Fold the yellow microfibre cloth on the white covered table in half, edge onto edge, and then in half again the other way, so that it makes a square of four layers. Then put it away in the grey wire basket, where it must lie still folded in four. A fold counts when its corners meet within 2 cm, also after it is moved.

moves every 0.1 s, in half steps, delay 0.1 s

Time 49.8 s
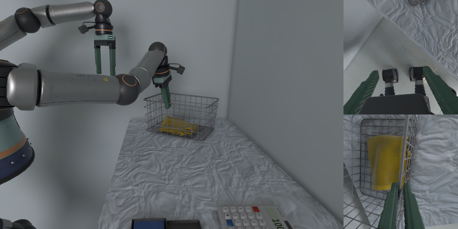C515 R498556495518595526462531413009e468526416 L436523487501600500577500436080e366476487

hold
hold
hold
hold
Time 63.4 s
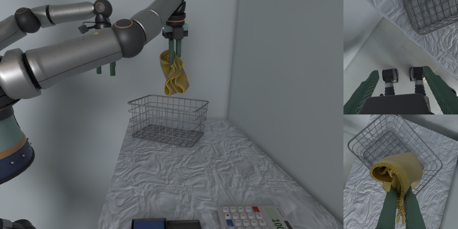C515 R503512475503594534595486530011e473493401 L436523487501600500577500436080e366476487

hold
hold
hold
hold
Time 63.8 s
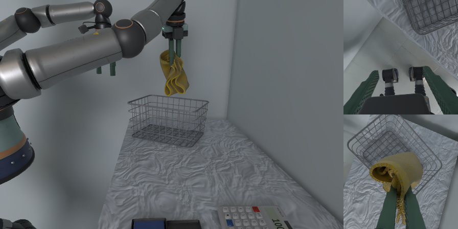C515 R503512475503594534594486530011e473493401 L436523487501600500577500436080e366476487

hold
hold
hold
hold
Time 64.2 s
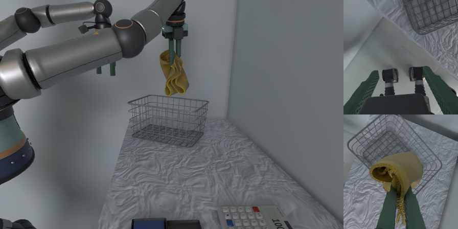C515 R503512475503594534594486530011e473493401 L436523487501600500577500436080e366476487

hold
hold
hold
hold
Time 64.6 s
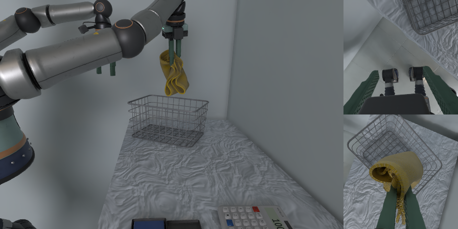C515 R503512475503594534594486530011e473493401 L436523487501600500577500436080e366476487

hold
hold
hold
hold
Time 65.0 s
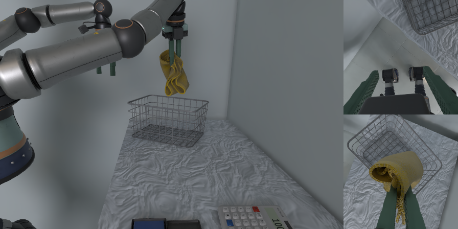C515 R503512475503594534594486530011e473493401 L436523487501600500577500436080e366476487

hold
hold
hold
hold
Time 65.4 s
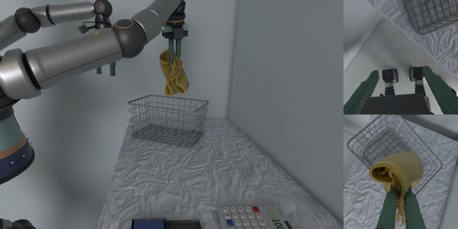C515 R503512475503594534594486530011e473493401 L436523487501600500577500436080e366476487

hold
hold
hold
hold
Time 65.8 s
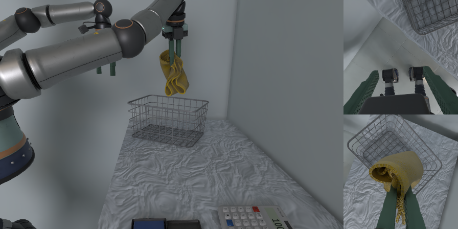C515 R503512475503594534594486530011e473493401 L436523487501600500577500436080e366476487

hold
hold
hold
R500500496498496500500
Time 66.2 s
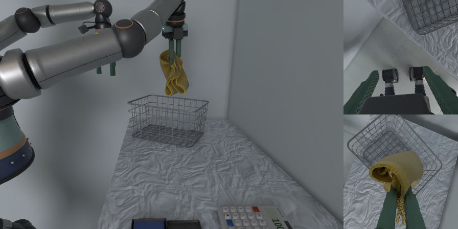C515 R503512475503594534594486530011e473493401 L436523487501600500577500436080e366476487

R503498472491484495500
R506496446479470488500
R509494435476464485500
R509494435473464487500
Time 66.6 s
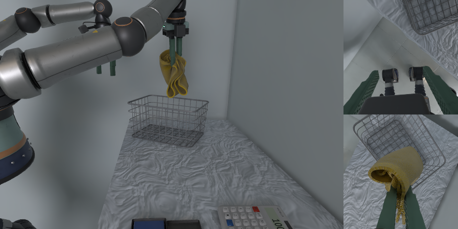C515 R505511466505597523586484548011e474491398 L436523487501600500577500436080e366476487

R509498437473464487500e502484478
R509504439473462487500e506482468
R510512443475460491500e505486470
R512522449476460497500e505490476
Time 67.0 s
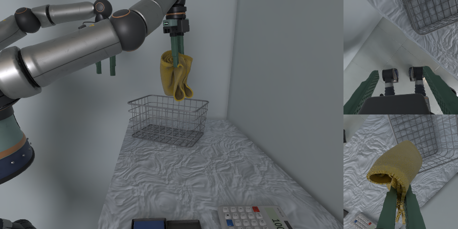C515 R507512452510599506567489573011e475488393 L436523487501600500577500436080e366476487

R513534457477460504500e504494482
R512542461479460508500e503496488
R512546465479460510500e503500494
R514548467479458510500e502502496
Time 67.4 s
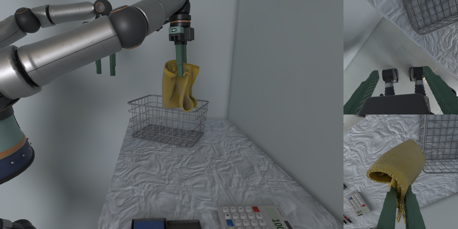C515 R510521444507599492543504590011e476487389 L436523487501600500577500436080e366476487

R514550465479458510500e502502498
R516550466479458510500e500504498
R515548470479458510500e502512500
R511550473481462508500e508516501
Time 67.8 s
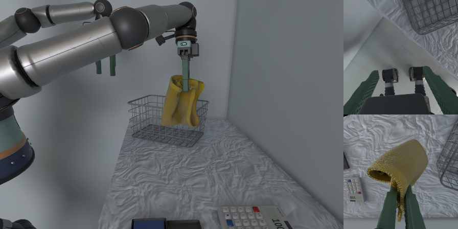C515 R513532437504598478513521597011e476489389 L436523487501600500577500436080e366476487

R511554475485470506500
R510558479489480507500
R508566483493488505500
R506570483495492506500
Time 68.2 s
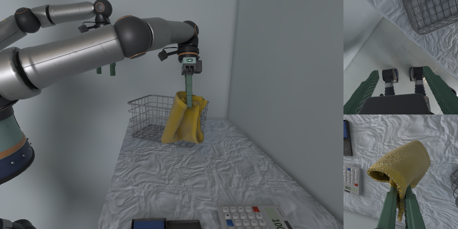C515 R516545432504596471496529595011e479494387 L436523487501600500577500436080e366476487

R505568474497494506500
R504560466498496504500
R503548454
R504536446
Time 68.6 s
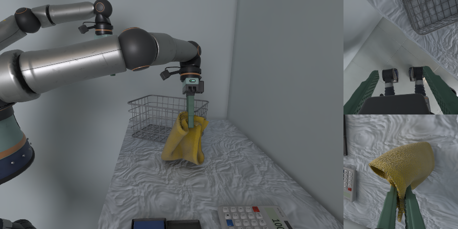C515 R517558425503595469492531595011e482500380 L436523487501600500577500436080e366476487

R504532446
R504530450500498500500
R503530456502498502500
R502528462
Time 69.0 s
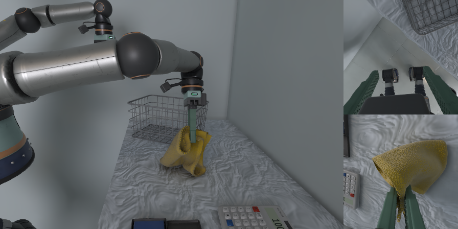C515 R518565414503595470492530595011e484503368 L436523487501600500577500436080e366476487

R502530466502500500500
R501530470504500500500
R503530470504498500500
R503532470504498500500
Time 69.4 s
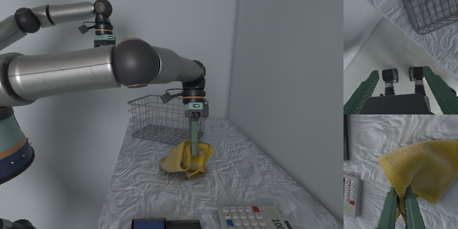C515 R519572407502596473492528596011e484506360 L436523487501600500577500436080e366476487

R501532470
R501530470504500500500
R503528472
R501526476
